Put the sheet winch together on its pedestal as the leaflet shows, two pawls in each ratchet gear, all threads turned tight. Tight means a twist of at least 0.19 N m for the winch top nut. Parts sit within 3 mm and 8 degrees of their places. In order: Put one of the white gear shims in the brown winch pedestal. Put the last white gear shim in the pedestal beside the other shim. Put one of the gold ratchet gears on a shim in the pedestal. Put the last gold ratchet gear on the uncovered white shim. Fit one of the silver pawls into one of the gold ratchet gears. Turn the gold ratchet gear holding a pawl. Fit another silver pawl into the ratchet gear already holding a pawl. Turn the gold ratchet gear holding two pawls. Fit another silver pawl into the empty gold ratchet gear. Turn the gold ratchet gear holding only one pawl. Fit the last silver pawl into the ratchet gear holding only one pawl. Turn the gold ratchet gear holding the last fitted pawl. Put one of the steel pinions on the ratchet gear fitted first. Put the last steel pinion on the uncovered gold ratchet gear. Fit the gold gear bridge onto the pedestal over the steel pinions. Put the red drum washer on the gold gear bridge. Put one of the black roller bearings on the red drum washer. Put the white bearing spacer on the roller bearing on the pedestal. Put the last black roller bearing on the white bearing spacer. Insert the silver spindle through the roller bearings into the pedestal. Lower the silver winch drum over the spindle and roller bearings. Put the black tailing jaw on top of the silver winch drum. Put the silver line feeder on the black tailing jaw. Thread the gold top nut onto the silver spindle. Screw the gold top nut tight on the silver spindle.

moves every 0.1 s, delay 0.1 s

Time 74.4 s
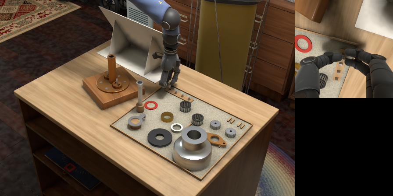C538 R524783632499600499548502588004t500485659i515511659m485513660e440644670

Ri500501500
hold
R499496499500501500500
R497490497500504500500
R491481494500509500500
R483471490500515500500
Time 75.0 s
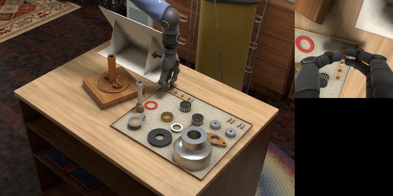C538 R523780631499600499551501586005t500485659i515512659m485513660e438641672

R475465488500519500500
R468462490500522500500
R464463496501523500500e480475531
R462464500501522500500
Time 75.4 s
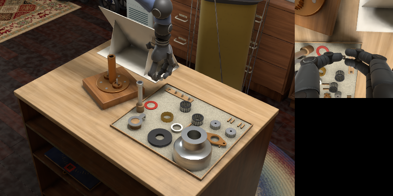C538 R511765626499600499574501567005t500485659i515512659m485513660e430632684

R460465505500521500500
R459468509500520500500
R457470513501518501500
R457472515501517501500e481489546
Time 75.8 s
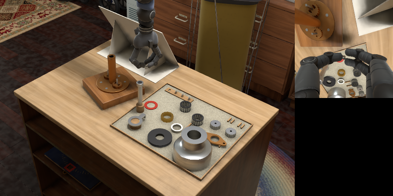C538 R493750629500600499591500542005t500485659i515512659m485513660e421626702

R457474516500517500500e484492547
R457477519500516500500e484496550
R456484522501515501500
R455493524501515501500
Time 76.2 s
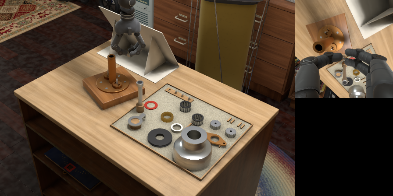C538 R473739636501600499598499518005t500485659i515512659m485513660e414624724

R459507522501513501500
R467521519500510501500
R478535513500507501500
R488545508500504500500e499513505
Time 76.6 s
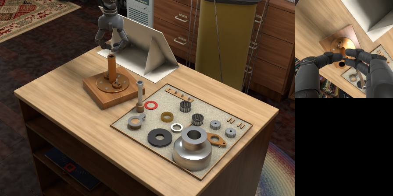C538 R457745645500600500600500500005t500485659i515512659m485513660e411630737

R495548505500502501500e500511496
R499544503e500510494
R501534502
R501522501499500500500
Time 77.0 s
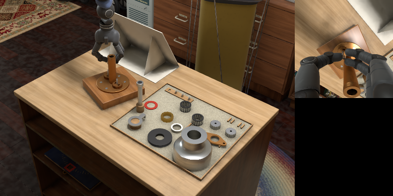C538 R454764647500600501600500497005t500485659i515512659m485513660e412634733

R501510501
hold
R502501501
hold
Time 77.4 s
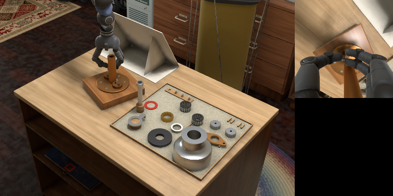C538 R454768647500600500600500497005t500485659i515512659m485513660e412636733

hold
hold
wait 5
R501502501
R501505501
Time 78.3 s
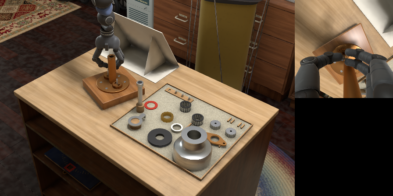C538 R454769647500600500600500497005t500485659i515512659m485513660e412636733

R501507501
R501508501
R501508501
R501506502
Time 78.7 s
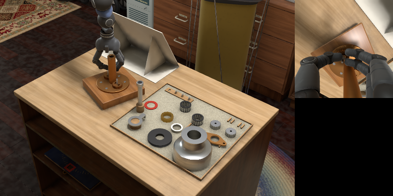C538 R454772647500600500600500497005t500485659i515512659m485513660e412637732

R501504501
R501503501
hold
hold
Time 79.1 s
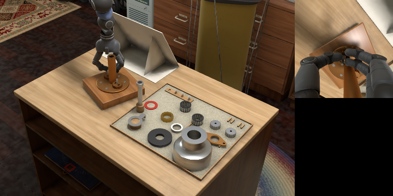C538 R454773647500600500600500497005t500485659i515512659m485513660e412637732

R502500500
R502501500
hold
hold
R500500501
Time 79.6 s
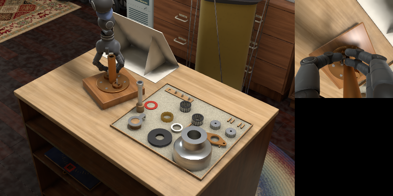C538 R454774647500600500600500497005t500485659i515512659m485513660e412638732

hold
hold
R501501501
hold
R502501500
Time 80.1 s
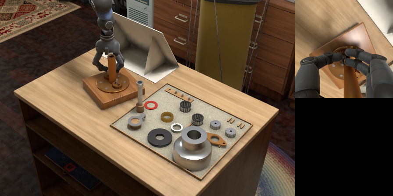C538 R454774647500600500600500497005t500485659i515512659m485513660e412638732

hold
hold
R501500501
hold
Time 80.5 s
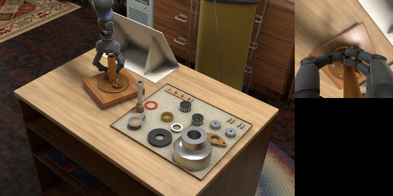C538 R454774647500600500600500497005t500485659i515512659m485513660e412638731

hold
R501501501
R501502501
R501502501
R501502501
